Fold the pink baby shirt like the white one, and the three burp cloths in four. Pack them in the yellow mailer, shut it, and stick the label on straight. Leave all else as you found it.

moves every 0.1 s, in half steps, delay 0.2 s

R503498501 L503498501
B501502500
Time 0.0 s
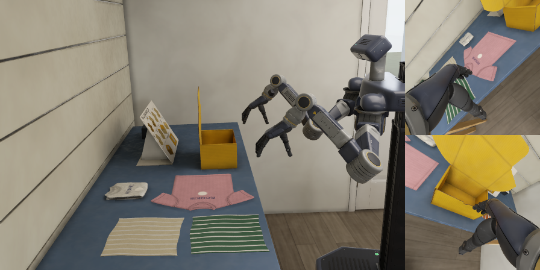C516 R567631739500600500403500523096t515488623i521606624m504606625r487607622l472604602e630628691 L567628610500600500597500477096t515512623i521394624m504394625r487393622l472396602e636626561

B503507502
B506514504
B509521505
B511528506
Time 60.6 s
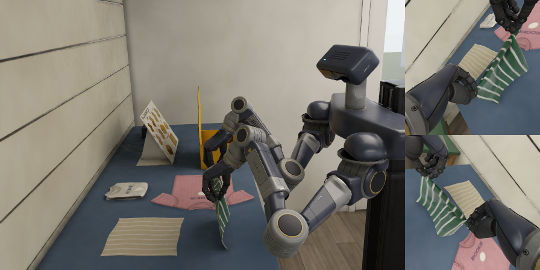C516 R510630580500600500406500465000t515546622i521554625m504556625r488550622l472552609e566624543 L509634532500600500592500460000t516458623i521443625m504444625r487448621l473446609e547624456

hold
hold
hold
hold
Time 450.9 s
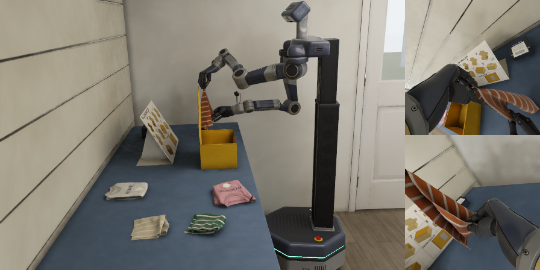C516 R512646843417531455452500588000t514540625i521551626m504550625r487547622l472549610e642642864 L503600840486596476591523536000t515455622i521444625m504443624r488447622l473444609e556582791

hold
hold
hold
hold
hold
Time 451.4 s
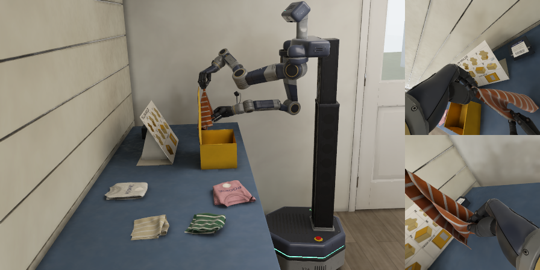C516 R512646843417531455452500588000t514540625i521551626m504550625r487547622l472549610e642642864 L503600840486596476591523536000t515455622i521444625m504443624r488447622l473444609e556582791

hold
hold
hold
hold
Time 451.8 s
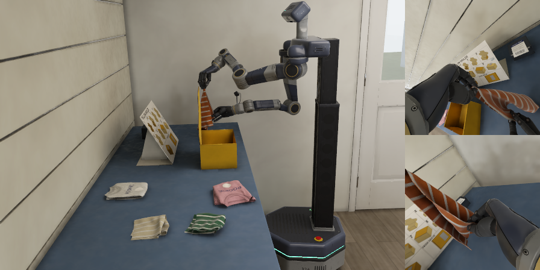C516 R512646843417531455452500588000t514540625i521551626m504550625r487547622l472549610e642642864 L503600840486596476591523536000t515455622i521444625m504443624r488447622l473444609e556582791

hold
hold
hold
hold
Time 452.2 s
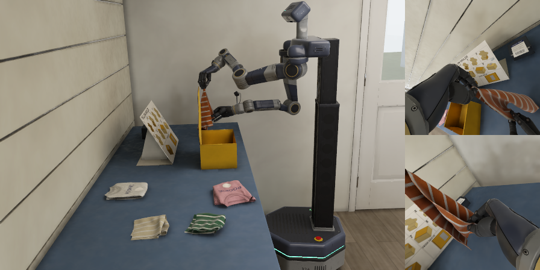C516 R512646843417531455452500588000t514540625i521551626m504550625r487547622l472549610e642642864 L503600840486596476591523536000t515455622i521444625m504443624r488447622l473444609e556582791

hold
hold
hold
hold
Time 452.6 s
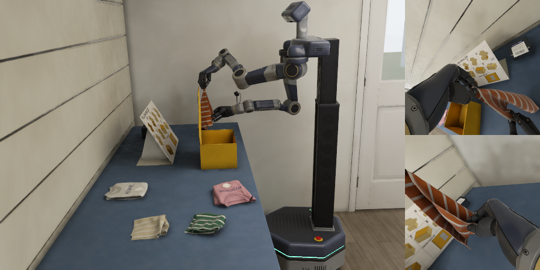C516 R512646843417531455452500588000t514540625i521551626m504550625r487547622l472549610e642642864 L503600840486596476591523536000t515455622i521444625m504443624r488447622l473444609e556582791

hold
hold
hold
hold
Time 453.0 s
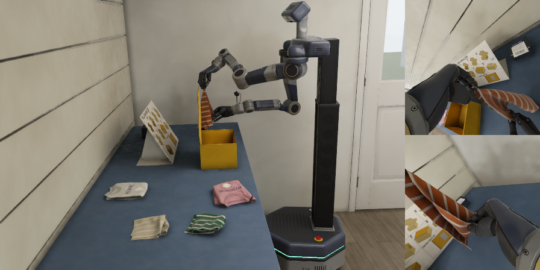C516 R512646843417531455452500588000t514540625i521551626m504550625r487547622l472549610e642642864 L503600840486596476591523536000t515455622i521444625m504443624r488447622l473444609e556582791

hold
hold
hold
hold
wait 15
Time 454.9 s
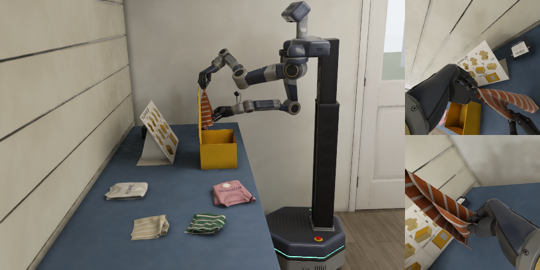C516 R512646843417531455452500588000t514540625i521551626m504550625r487547622l472549610e642642864 L503600840486596476591523536000t515455622i521444625m504443624r488447622l473444609e556582791

hold
hold
hold
hold
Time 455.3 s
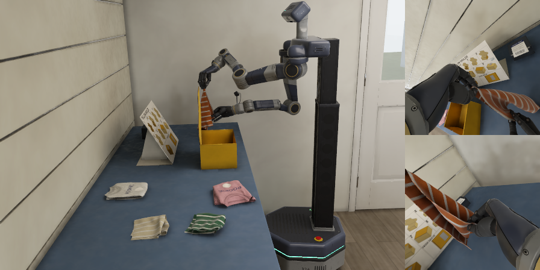C516 R512646843417531455452500588000t514540625i521551626m504550625r487547622l472549610e642642864 L503600840486596476591523536000t515455622i521444625m504443624r488447622l473444609e556582791

hold
hold
hold
hold
hold
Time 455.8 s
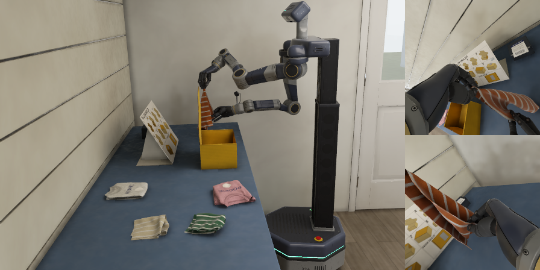C516 R512646843417531455452500588000t514540625i521551626m504550625r487547622l472549610e642642864 L503600840486596476591523536000t515455622i521444625m504443624r488447622l473444609e556582791

hold
hold
hold
hold
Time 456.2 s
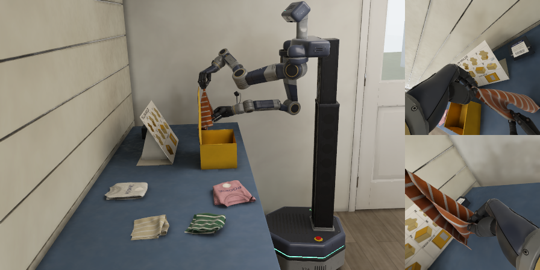C516 R512646843417531455452500588000t514540625i521551626m504550625r487547622l472549610e642642864 L503600840486596476591523536000t515455622i521444625m504443624r488447622l473444609e556582791

hold
hold
hold
hold
hold
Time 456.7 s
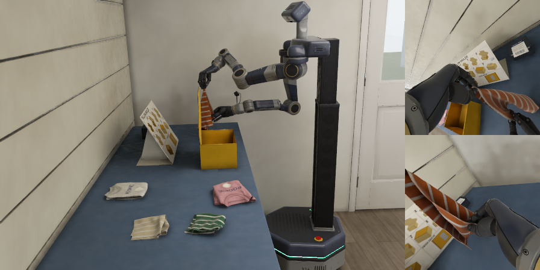C516 R512646843417531455452500588000t514540625i521551626m504550625r487547622l472549610e642642864 L503600840486596476591523536000t515455622i521444625m504443624r488447622l473444609e556582791

hold
hold
hold
hold
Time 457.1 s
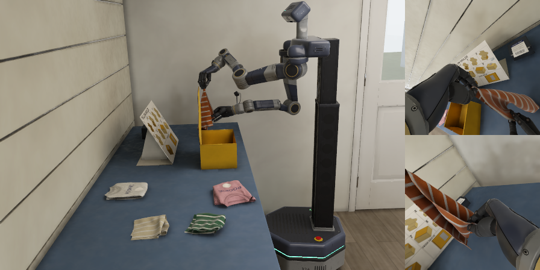C516 R512646843417531455452500588000t514540625i521551626m504550625r487547622l472549610e642642864 L503600840486596476591523536000t515455622i521444625m504443624r488447622l473444609e556582791

hold
hold
hold
hold
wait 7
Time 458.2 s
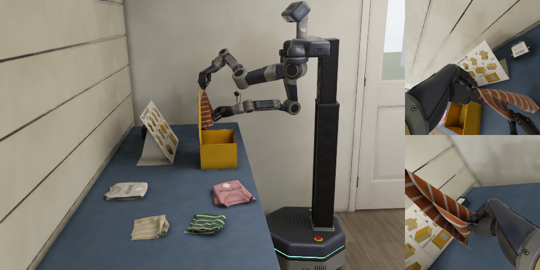C516 R512646843417531455452500588000t514540625i521551626m504550625r487547622l472549610e642642864 L503600840486596476591523536000t515455622i521444625m504443624r488447622l473444609e556582791

hold
hold
hold
hold
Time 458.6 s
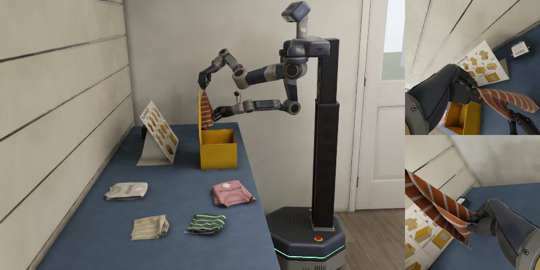C516 R512646843417531455452500588000t514540625i521551626m504550625r487547622l472549610e642642864 L503600840486596476591523536000t515455622i521444625m504443624r488447622l473444609e556582791

hold
hold
hold
hold
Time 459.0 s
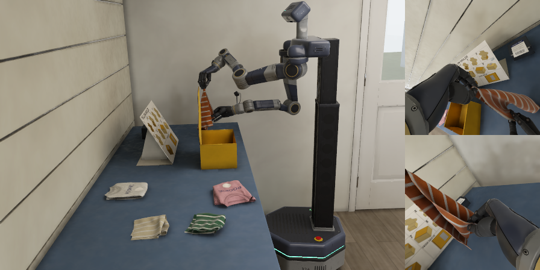C516 R512646843417531455452500588000t514540625i521551626m504550625r487547622l472549610e642642864 L503600840486596476591523536000t515455622i521444625m504443624r488447622l473444609e556582791

hold
hold
hold
hold
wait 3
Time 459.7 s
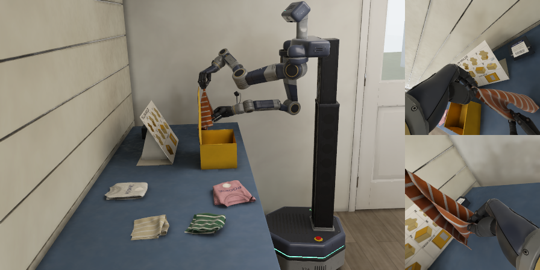C516 R512646843417531455452500588000t514540625i521551626m504550625r487547622l472549610e642642864 L503600840486596476591523536000t515455622i521444625m504443624r488447622l473444609e556582791

hold
hold
hold
hold
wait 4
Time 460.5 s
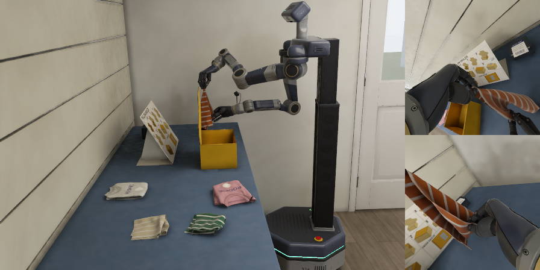C516 R512646843417531455452500588000t514540625i521551626m504550625r487547622l472549610e642642864 L503600840486596476591523536000t515455622i521444625m504443624r488447622l473444609e556582791

hold
hold
hold
hold
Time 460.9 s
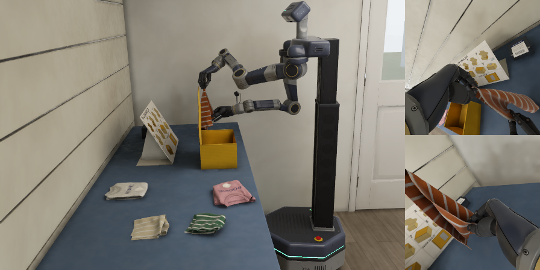C516 R512646843417531455452500588000t514540625i521551626m504550625r487547622l472549610e642642864 L503600840486596476591523536000t515455622i521444625m504443624r488447622l473444609e556582791

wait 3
Re498500505
hold
hold
R500494513507492496500e497498516 L501496489502504499500
R501488521516486492500e495498527 L502492480503508497500
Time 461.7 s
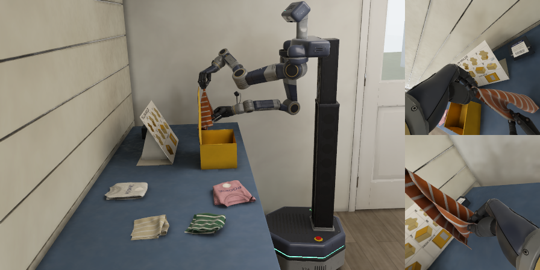C516 R512646844417531455452500588000t514540625i521551626m504550625r487547622l472549610e642642865 L503600840486596476591523536000t515455622i521444625m504443624r488447622l473444609e556582791

R500482525520482491500e492496532 L500492477503508497500
R500482525522482490500e486494541 L500494477504508499500
R500480523522482490500e477486567 L500496477504508499500
R500482523522482490500 L502498476503508497500
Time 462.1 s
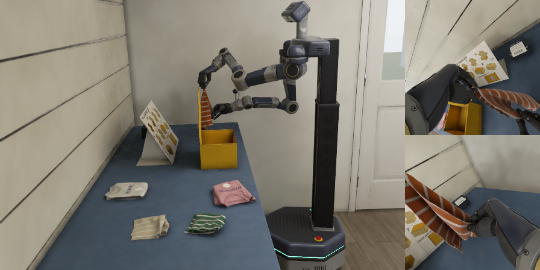C516 R512643849425543450442492581000t514540625i521551626m504550625r487547622l472549609e640641873 L502598836486597479593520531000t515455622i521444625m504443624r488447622l473444609e554584785

R498480524520482491500i499489496 L503498478503510497500
R497480522519484489500 L502498480503510497500
R496476520519484489500 L501500478505508496500
R496476520521482488500 L503502478506508498500
